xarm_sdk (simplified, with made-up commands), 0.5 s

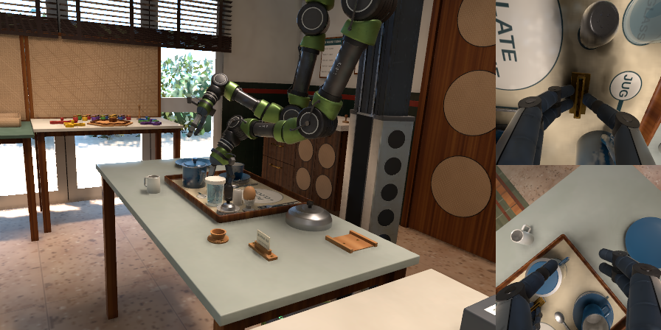R 535 -340 206, 42 -11 -90, -26 -97 0, 61, tips 0 -39 145, 12 38 147, -12 38 146. L 434 -130 32, 0 0 -100, 94 34 0, 11, tips 0 14 145, 12 -14 147, -12 -14 147. Base. Camera 611 1277 448, -19 -96 -23, -98 18 5
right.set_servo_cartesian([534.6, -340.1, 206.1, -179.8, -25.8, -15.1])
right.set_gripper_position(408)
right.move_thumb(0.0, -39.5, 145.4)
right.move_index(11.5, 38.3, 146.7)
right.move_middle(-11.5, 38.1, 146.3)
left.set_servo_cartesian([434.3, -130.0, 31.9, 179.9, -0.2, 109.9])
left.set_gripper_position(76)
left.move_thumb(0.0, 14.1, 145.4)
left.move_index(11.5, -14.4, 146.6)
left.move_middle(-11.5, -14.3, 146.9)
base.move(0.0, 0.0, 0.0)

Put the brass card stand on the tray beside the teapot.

right.set_servo_cartesian([534.6, -340.1, 206.2, -179.8, -25.8, -15.0])
right.set_gripper_position(411)
right.move_thumb(0.0, -40.0, 145.4)
right.move_index(11.5, 38.7, 146.7)
right.move_middle(-11.5, 38.9, 146.4)
left.set_servo_cartesian([434.5, -129.7, 28.1, 179.9, -0.2, 109.9])
left.set_gripper_position(113)
left.move_thumb(0.0, 19.1, 145.2)
left.move_index(11.5, -18.4, 146.6)
left.move_middle(-11.5, -18.3, 146.9)
base.move(-0.1, 0.0, 0.0)
